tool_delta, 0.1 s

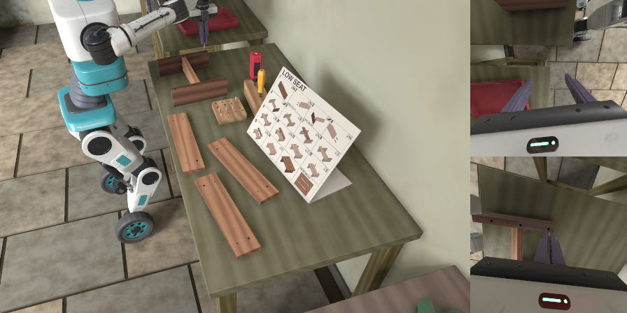R -145 856 1658, 0 100 0, 93 0 37, 6. L -373 779 1842, 0 100 0, -90 0 -44, 86. Base. Camera 998, 0 70 71, 100 0 0

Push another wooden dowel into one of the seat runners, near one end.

R504499508500500500494 L500500500 B500500500
